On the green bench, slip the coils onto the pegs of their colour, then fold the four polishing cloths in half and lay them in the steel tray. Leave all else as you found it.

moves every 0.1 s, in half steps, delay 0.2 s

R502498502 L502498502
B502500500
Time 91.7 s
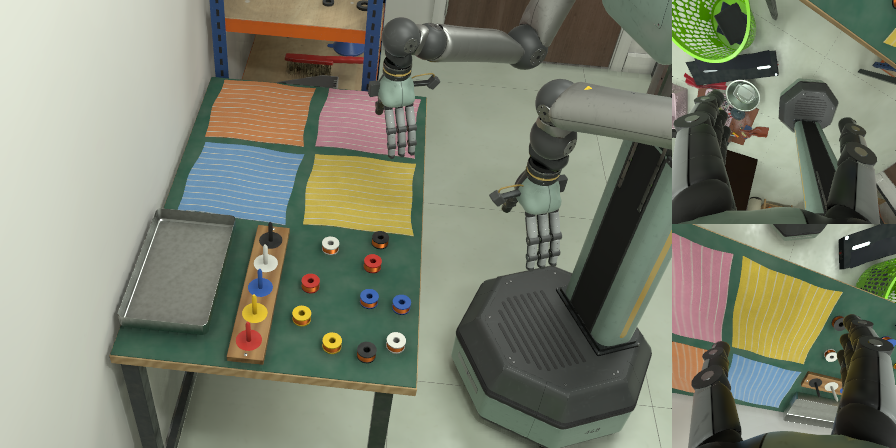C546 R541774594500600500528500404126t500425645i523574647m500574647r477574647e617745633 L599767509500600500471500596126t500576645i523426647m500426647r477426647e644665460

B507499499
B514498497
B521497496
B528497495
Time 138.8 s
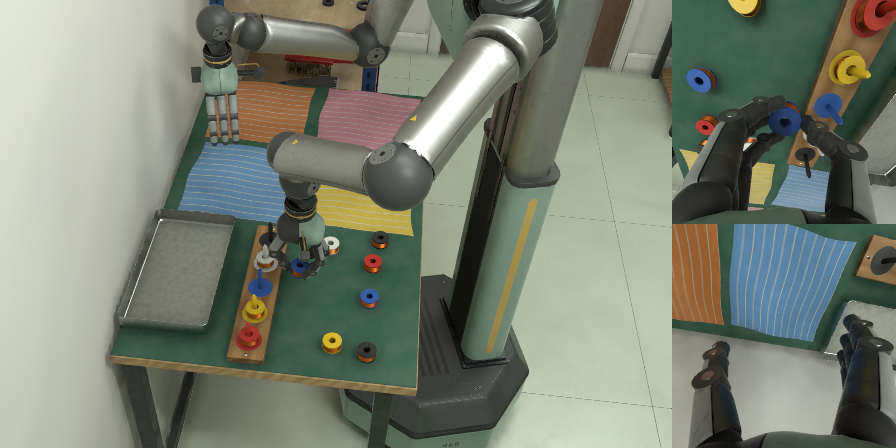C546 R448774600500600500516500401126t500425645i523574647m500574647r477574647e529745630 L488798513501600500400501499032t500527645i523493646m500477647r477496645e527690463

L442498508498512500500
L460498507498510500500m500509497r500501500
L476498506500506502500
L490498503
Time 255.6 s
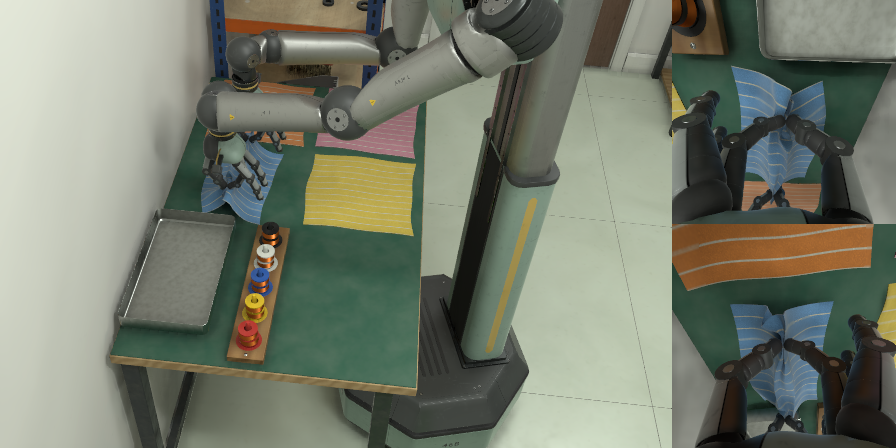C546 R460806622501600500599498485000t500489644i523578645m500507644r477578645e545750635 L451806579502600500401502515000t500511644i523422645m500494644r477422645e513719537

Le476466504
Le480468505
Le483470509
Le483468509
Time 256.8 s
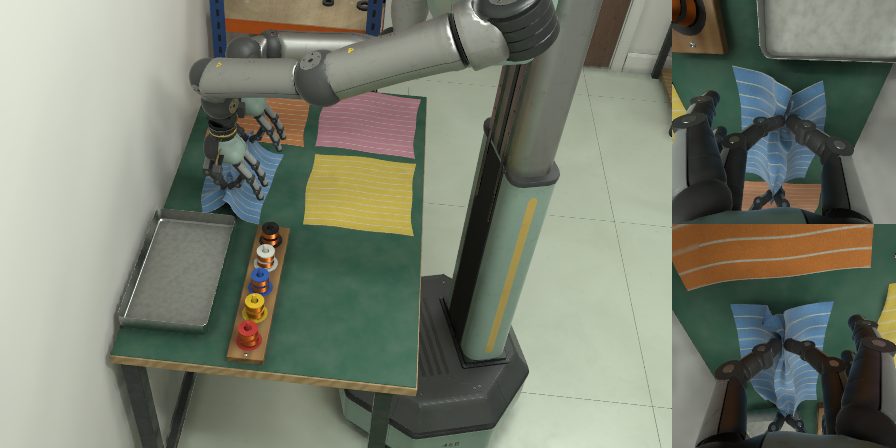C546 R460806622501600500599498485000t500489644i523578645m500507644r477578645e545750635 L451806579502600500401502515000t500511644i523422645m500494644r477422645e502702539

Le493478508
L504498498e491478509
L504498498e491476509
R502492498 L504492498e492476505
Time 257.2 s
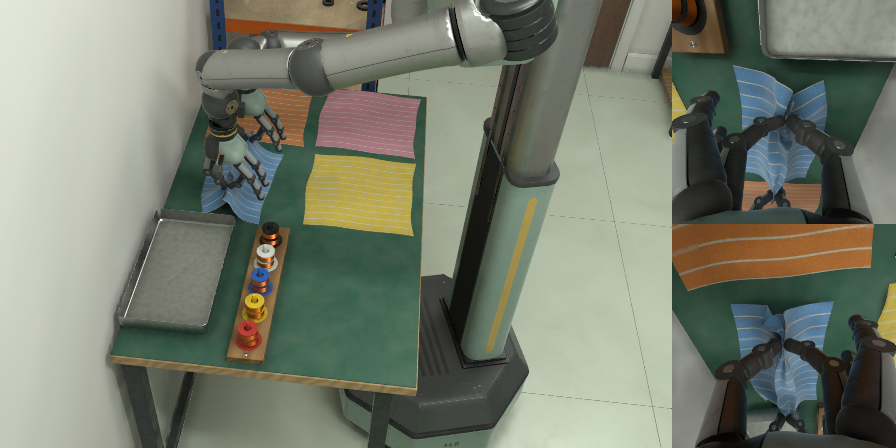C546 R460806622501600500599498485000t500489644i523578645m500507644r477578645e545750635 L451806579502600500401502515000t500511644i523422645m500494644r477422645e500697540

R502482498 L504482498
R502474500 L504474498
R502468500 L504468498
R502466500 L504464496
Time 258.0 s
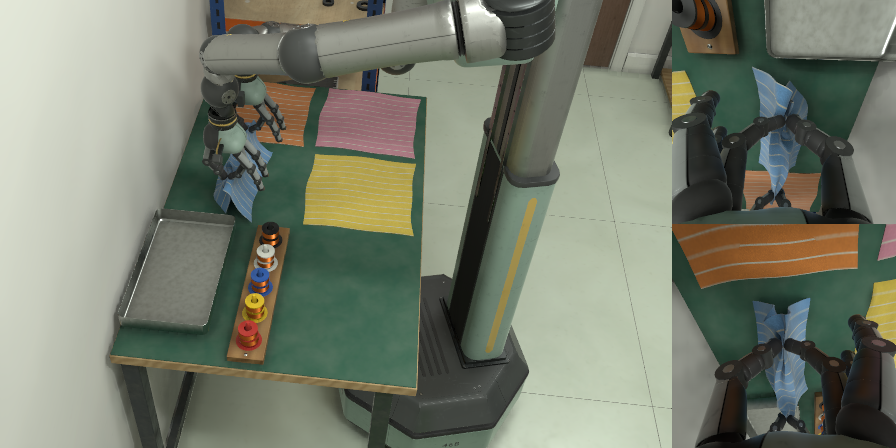C546 R460798622501600500599499485000t500489644i523578645m500507644r477578645e545749629 L451798579501600500401501515000t500511644i523422645m500494644r477422645e497689535

R504466500e498500502 L504464498
R502466500e496500506 L504466498e494472496
R502466500e494498502 L502464500
R502466500e492498499 L502464500
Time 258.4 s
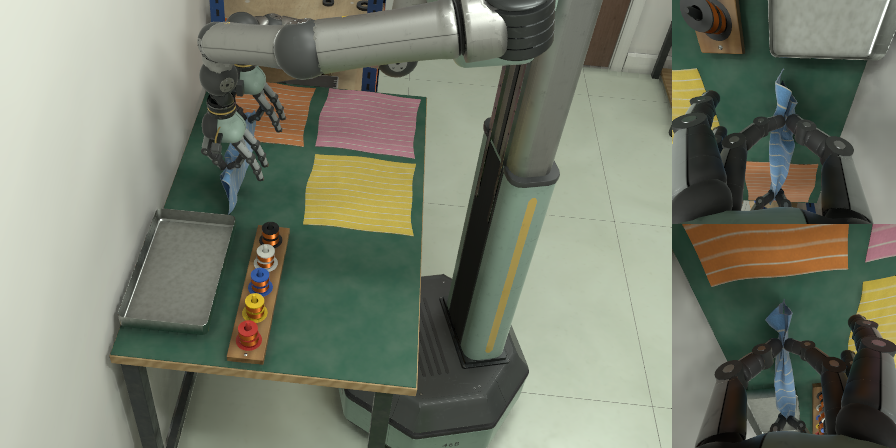C546 R460789622501600500599498485000t500489644i523578645m500507644r477578645e545749628 L451789579502600500401501515000t500511644i523422645m500494644r477422645e495682531

R502466500e492498503 L502464498
R502468500e490500507 L504470496
R502472500e491500509 L502474498
R504484498e492500507 L504482500
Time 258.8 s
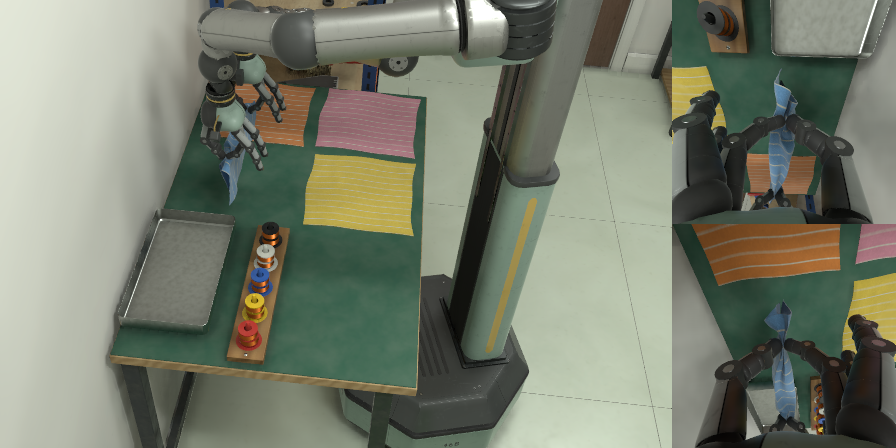C546 R460783622501600499599499485000t500489644i523578645m500507644r477578645e545749628 L451783579501600500401501515000t500511644i523422645m500494644r477422645e494678529

R502492500
R502496500
L502498498
hold
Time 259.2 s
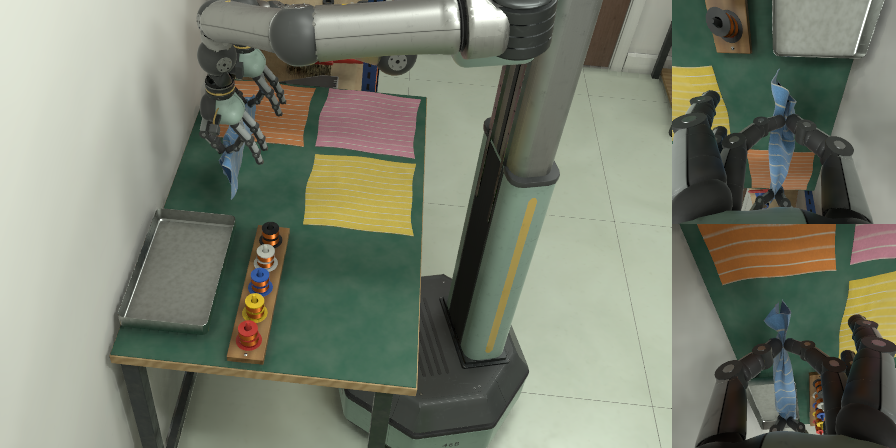C546 R460779622501600500599498485000t500489644i523578645m500507644r477578645e544749629 L451779579502600500401502515000t500511644i523422645m500494644r477422645e494676528

hold
hold
hold
hold
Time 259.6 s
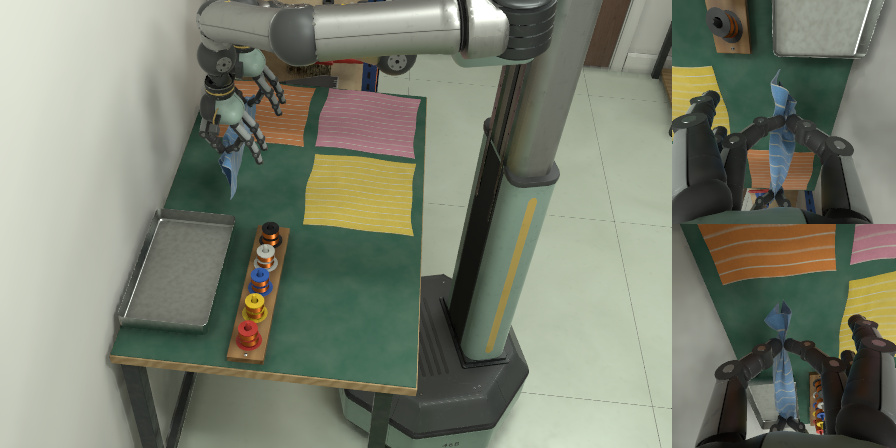C546 R460779622502600500599498485000t500489644i523578645m500507644r477578645e544749629 L451779579502600500401502515000t500511644i523422645m500494644r477422645e494676528

hold
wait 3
B500501506
B501504521
B503508536
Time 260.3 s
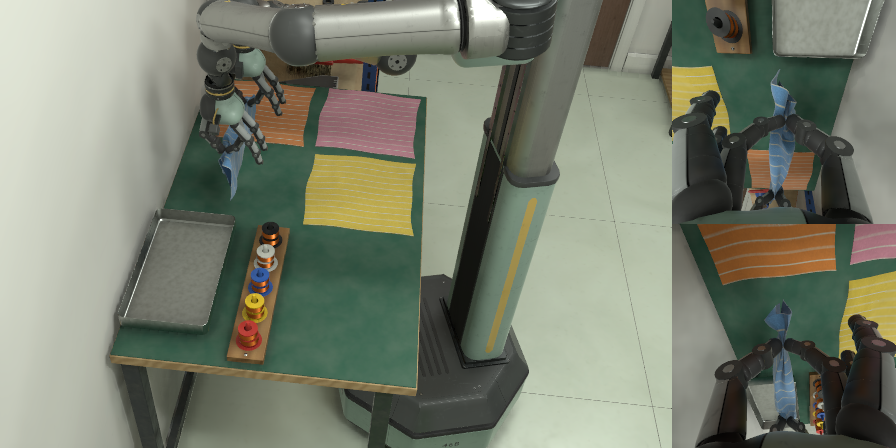C546 R460779622502600500599498485000t500489644i523578645m500507644r477578645e544749629 L451779578502600500401502515000t500511644i523422645m500494644r477422645e494676527

B503509541
B502508535
B501504519
hold
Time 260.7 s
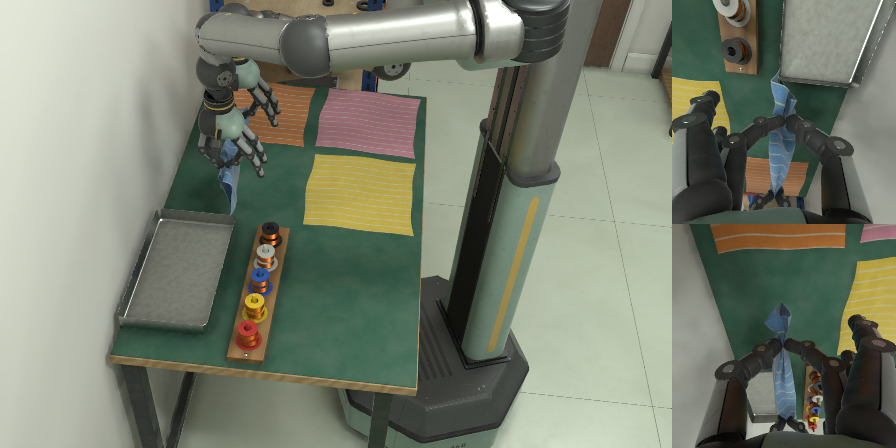C546 R456779604502600500600498495000t500489644i523578645m500507644r477578645e539749620 L452779560502600500400502504000t500511644i523422645m500494644r477422645e501676514

R503500512
hold
hold
hold
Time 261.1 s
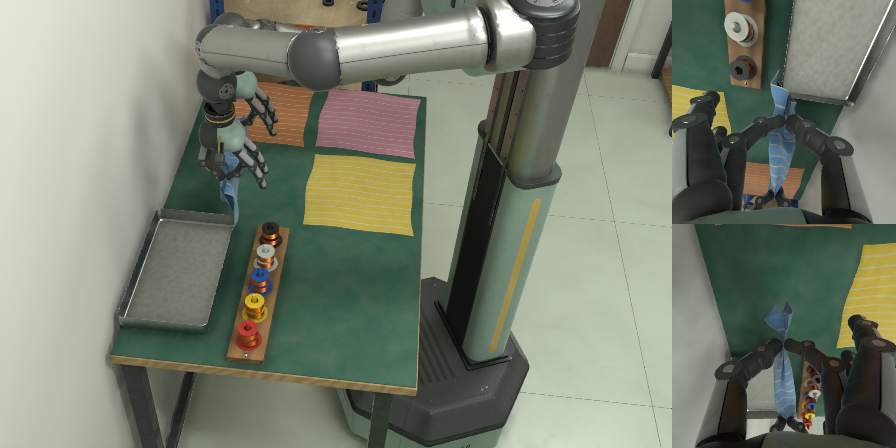C546 R457779602502600500600498497000t500489644i523578645m500507644r477578645e539749620 L453779558502600500400502503000t500511644i523422645m500494644r477422645e502676513

hold
hold
hold
hold
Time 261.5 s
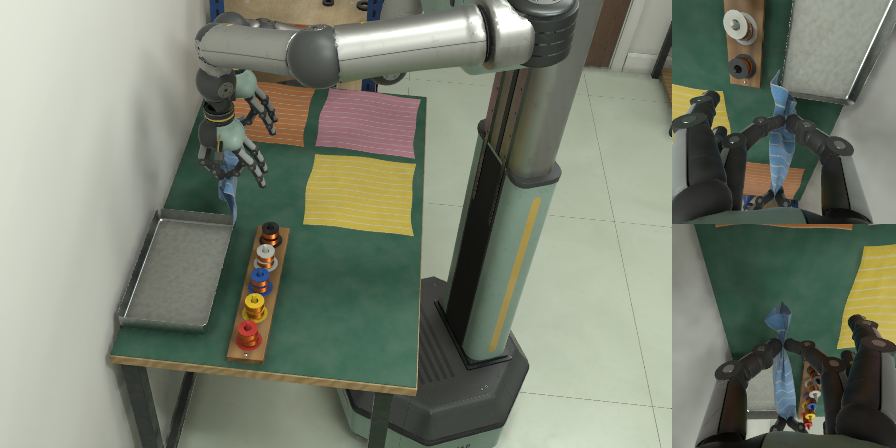C546 R456779602502600500600498497000t500489644i523578645m500507644r477578645e539749619 L453779557502600500400502502000t500511644i523422645m500494644r477422645e502676513

hold
hold
hold
hold
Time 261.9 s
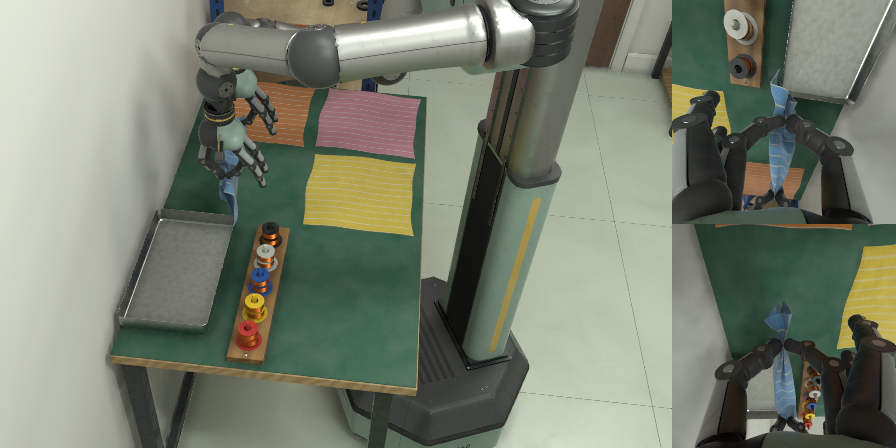C546 R456779602502600500600498497000t500489644i523578645m500507644r477578645e539749619 L453779558502600500400502502000t500511644i523422645m500494644r477422645e502676513

hold
hold
hold
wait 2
R495498488500500502500 L495498488500500502500
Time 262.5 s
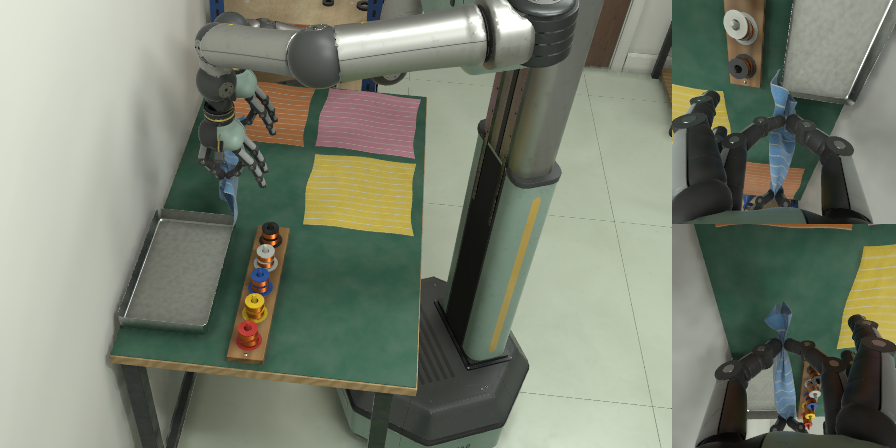C546 R456779602502600500600498497000t500489644i523578645m500507644r477578645e539749619 L453779558502600500400502502000t500511644i523422645m500494644r477422645e502676513

R489496479500500504500 L488498477500500504500
R482496465500502506500 L480496465500502506500
R475496456501502508500 L473496458501502508500
R471496454501502508500 L469496454501502508500
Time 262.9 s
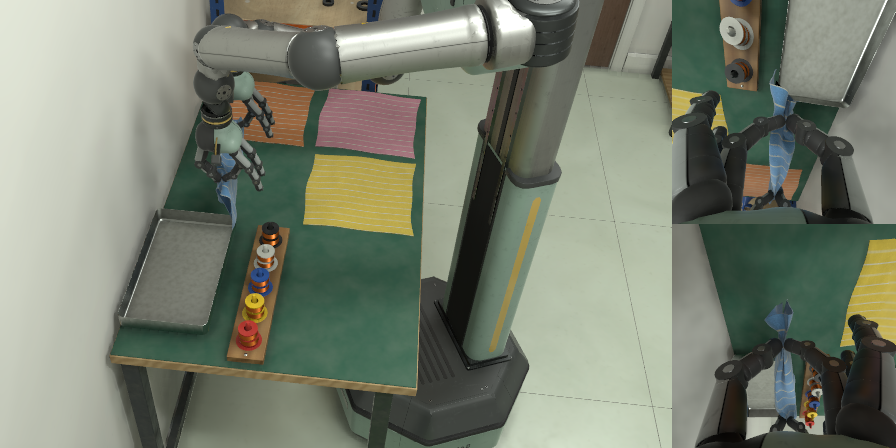C546 R454779597499600500600501496000t500489644i523578645m500507644r477578645e537748620 L450779553499600500400499503000t500511644i523422645m500494644r477422645e502675510

R473496454501502508500 L469496452501502508500
R473496452501502508500 L471496452501502508500
R473496454501502508500 L471496454501502508500
R473494454499502508500 L469496454501502508500
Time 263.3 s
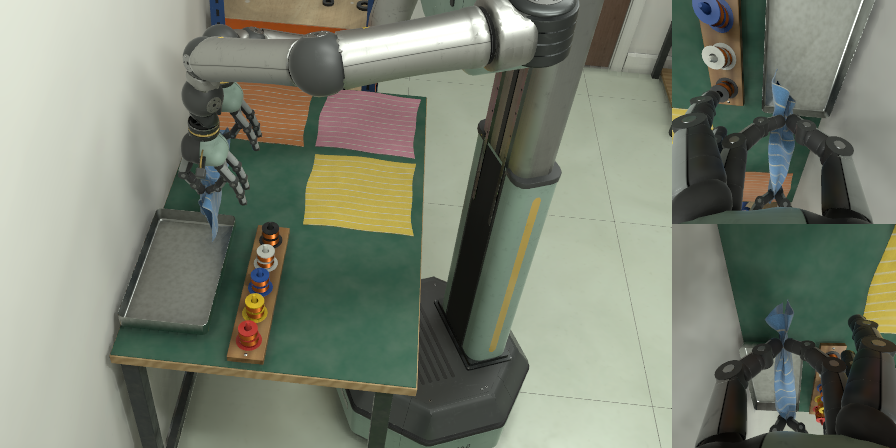C546 R447779588494600501600506495000t500489644i523578645m500507644r477578645e532747620 L443778544494600501400494504000t500511644i523422645m500494644r477422645e502674507

R473494454499502508500 L471496452501502508500
R471496454501502508500 L471496454501502510500
R471496454501500508500 L469494454501502510500
R473496454499500508500 L471496454501502508500
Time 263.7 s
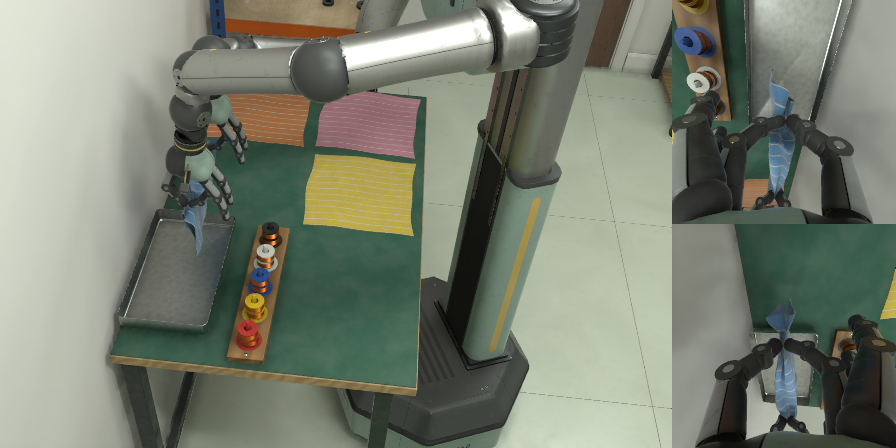C546 R440778576488599502599512493000t500489644i523578645m500507644r477578645e522744619 L435778533487599501401487506000t500511644i523422645m500494644r477422645e504674501

R473494452499502510500 L471496454501502508500
R473494454501502510500 L471496454501502508500
R473496454501502508500 L469496454501502508500
R473496454499502508500 L471496454501502508500
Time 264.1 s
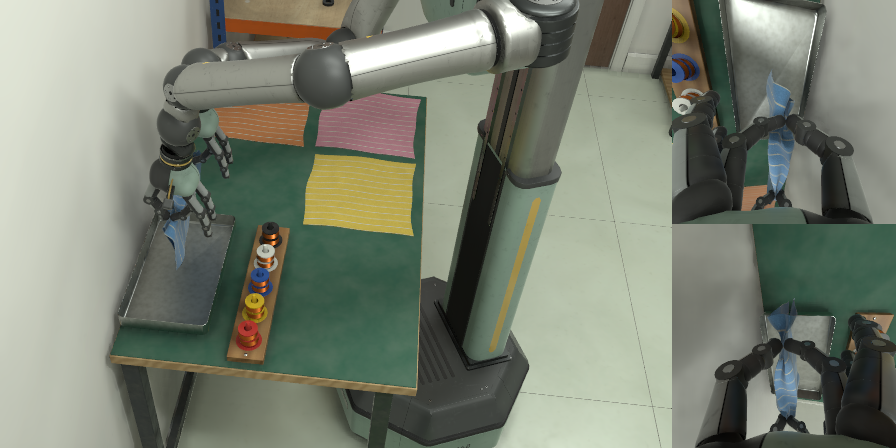C546 R434778567482598502598518492000t500489644i523578645m500507644r477578645e516741618 L428777523482598502402482508000t500511644i523422645m500494644r477422645e504674498

R473496454499502508500 L471496456501502510500
R473496456501502508500 L471496456499502508500
R475494458501500508500 L473496458499500508500
R480494467498500506500 L480496469501500508500
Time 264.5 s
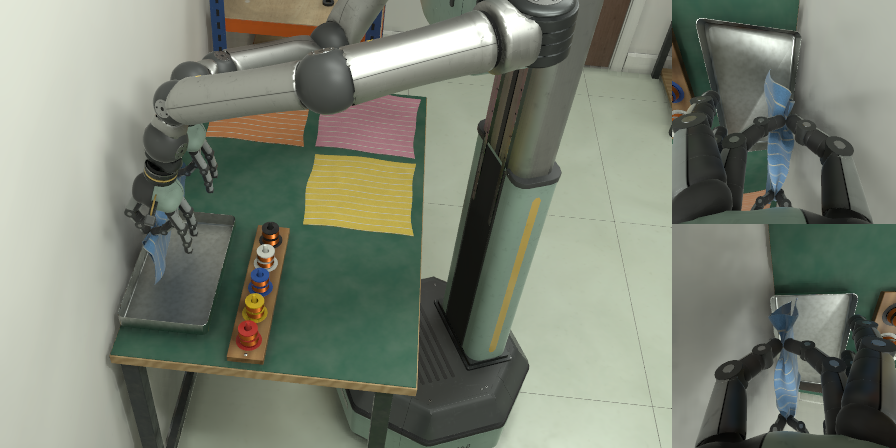C546 R426777555476597503596524491000t500489644i523578645m500507644r477578645e506734614 L420777512476597502403476509000t500511644i523422645m500494644r477422645e505675497

R489496479498500504500 L488496477
R495498492 L495496488
R500496500
hold
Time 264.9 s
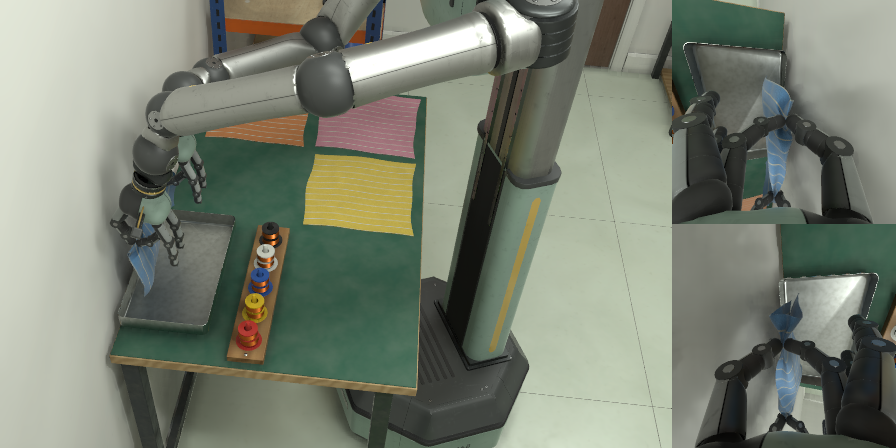C546 R422777550473596503596527491000t500489644i523578645m500507644r477578645e503731611 L416776506473596503404472509000t500511644i523422645m500494644r477422645e505676497

hold
hold
hold
L506498502
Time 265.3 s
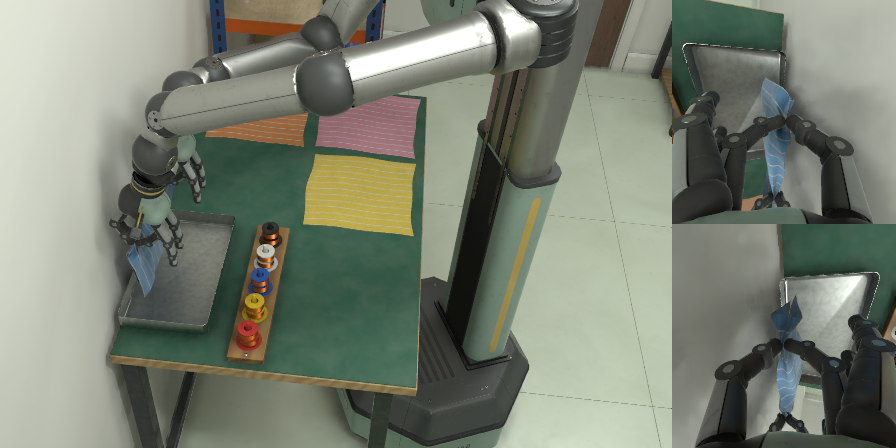C546 R422777550473596503596527491000t500489644i523578645m500507644r477578645e503731611 L416776506472596503404472509000t500511644i523422645m500494644r477422645e505677497

hold
hold
hold
L504498502
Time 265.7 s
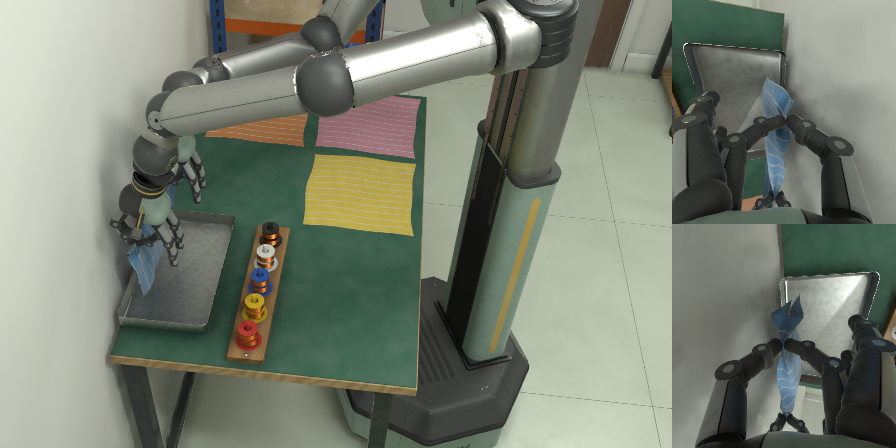C546 R422777550473596503596527491000t500489644i523578645m500507644r477578645e503731611 L416776506473596503404472509000t500511644i523422645m500494644r477422645e505676497

hold
hold
hold
hold
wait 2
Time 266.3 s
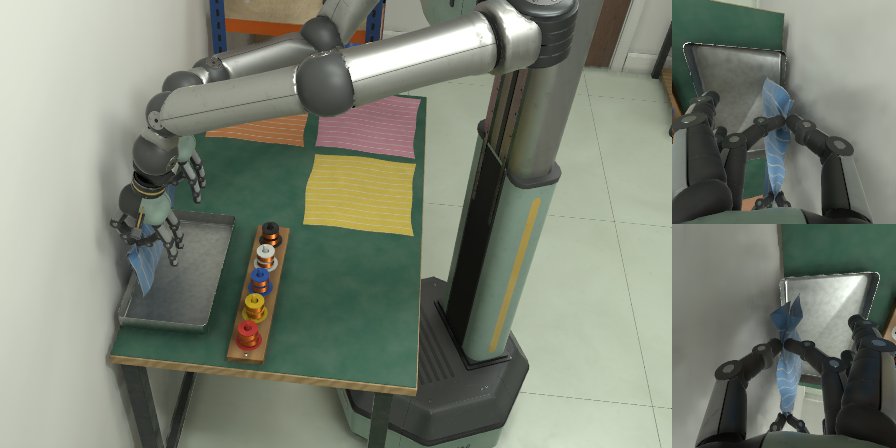C546 R422777550473596503596527491000t500489644i523578645m500507644r477578645e503731611 L416776506472596503404472509000t500511644i523422645m500494644r477422645e505676497

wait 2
R502500500
R502508500e496506496 L504508502e497514510
R502524502e496522496 L504524502e497530510
R502540502e496534498 L504538502e497546510
R502546502e496538498 L504544500e497552512
